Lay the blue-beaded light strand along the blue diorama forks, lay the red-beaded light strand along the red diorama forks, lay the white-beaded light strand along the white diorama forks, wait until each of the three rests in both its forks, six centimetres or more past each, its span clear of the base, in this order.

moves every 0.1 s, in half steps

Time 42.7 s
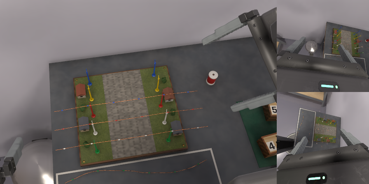C562 R535610315435576505461462584110e620537354 L431640294493567574599499510110e416540215

R500500500500500500460
R493514505501502498460
R483534511502506496460
R469560519501510494460
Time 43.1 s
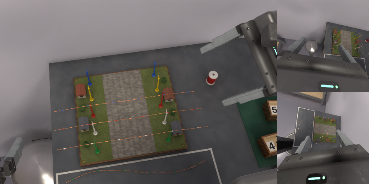C562 R533615316436577507463462585079e617539355 L431640294493567574599499510110e416540215

R458578527501512494460
R451588530502514492460
R453590531503516490460e426564503
R454590530503516490471e428560497
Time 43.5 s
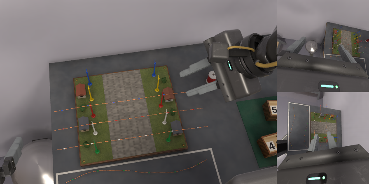C562 R524632322442581513469463588021e603552357 L430640294493567574599499511110e416540215

R454590530502516492500e435564494
R454590530504514493500
R454590530504514493500
R453590531503516490500
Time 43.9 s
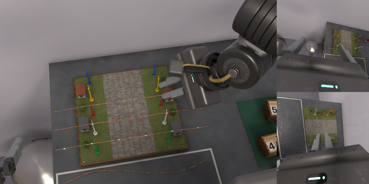C562 R515650328448583520476463590014e591565355 L430640294493567574599499511110e416540215

R455590532503516490500
R455592532503516490500
R456590531504516493500
R461580526503512495500
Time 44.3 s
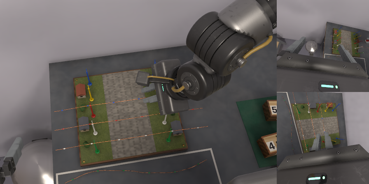C562 R506668334456586527483463591014e581579351 L430640294493567574599499511110e416540215

R467566523502510496500
R479546518502506496500
R485528510
R493514505e499520497
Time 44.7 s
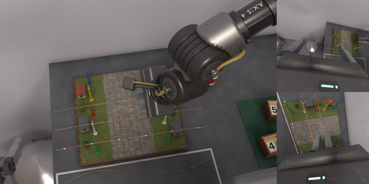C562 R501677337459587529485462591014e576587347 L430640294493567574599499510110e416540215

Re503514499
hold
hold
hold
R494518506
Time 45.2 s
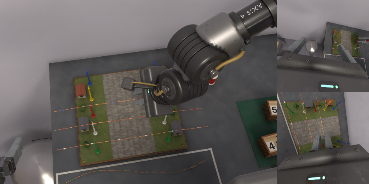C562 R501677338459587529485462591014e576588347 L430640294493567574599499510110e416540215

R486538513e503540495
R481552517e505558491
R479550518e502558488
R480544516e502550488
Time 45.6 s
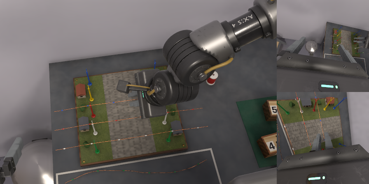C562 R498686341459587529485463592014e576597346 L430640294493567574599499510110e416540215

R484534512e504544489
R490522506
R495514504
hold
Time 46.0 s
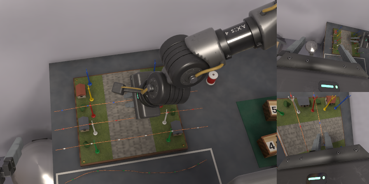C562 R495691342459587529485462591014e576604344 L430640294493567574599499510110e416540215

hold
hold
R500500500499500502497
R500500500500500500496
hold
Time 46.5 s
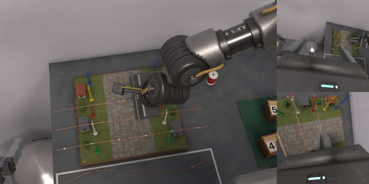C562 R495691342459586529485463592009e577604344 L430640294493567574599499510110e416540215

R500498500500500500497
hold
R500500500500500500497
hold
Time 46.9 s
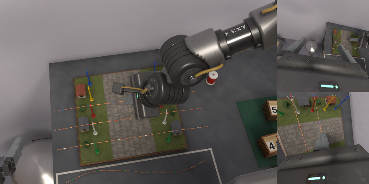C562 R495691343459587529485463592000e577604344 L430640294493567574599499510110e416540215

hold
R502482501
R500464504
R497450521502500501500
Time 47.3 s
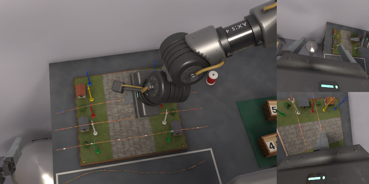C562 R495689343459587529485462592000e577602344 L430640294493567574599499510110e416540215

R494452540
R489464569502500501500
R487482591503500499500
R487500595
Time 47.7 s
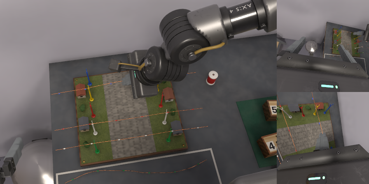C562 R493681352459586530485461591000e578596347 L430640294493567574599499510110e416540215

R486510584502500501500
R490518560504500502500
R493520542
R496512520
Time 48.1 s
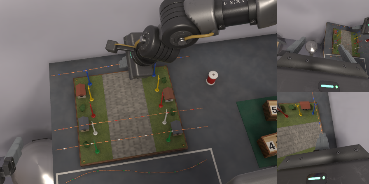C562 R491684368459585531485460590000e576598345 L430640294493567574599499510110e416540215

hold
R500500500
hold
hold
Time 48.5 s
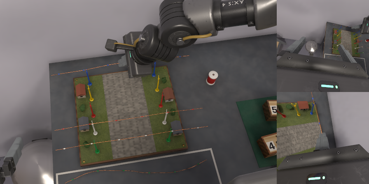C562 R491685369459585532485459590000e576598345 L430640294493567574599499510110e416540215

hold
hold
hold
R500512500
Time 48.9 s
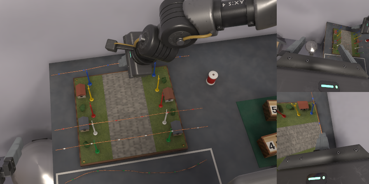C562 R491685369459585532485459590000e576598345 L430640294493567574599499510110e416540215

R500524500
R500530500500502500500
R500524500
R500518500
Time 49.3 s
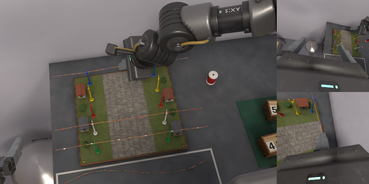C562 R491690369459585532486459590000e575602343 L430640294493567574599499510110e416540215

R500510500500500500514
R500504500
hold
hold
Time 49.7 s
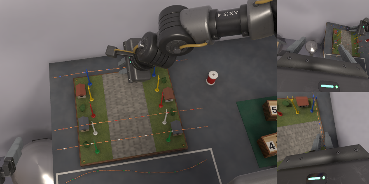C562 R491691369459585532486459590014e574603342 L430640294493567574599499510110e416540215

hold
hold
R510482490
R520466477
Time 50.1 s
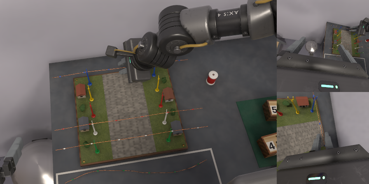C562 R491691369459585532486460590014e575602343 L430640294493567574599499510110e416540215

R527452455
R531452435497500501500
R528454420496500500500
R527462410
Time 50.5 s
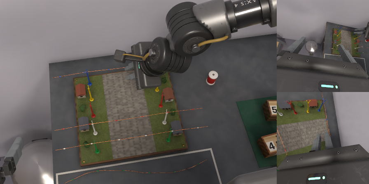C562 R496681357458586531486460591014e581596349 L431640294493567574599499510110e416540215

R521472407496500498500
R519480403496500498500
R517488402495500497500
R516498404
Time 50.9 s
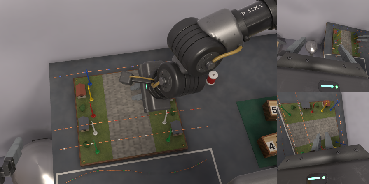C562 R500676338459587529486463592014e579595348 L430640294493567574599499510110e416540215

R512508420496500500500
R509514439
R507514467
R501512485
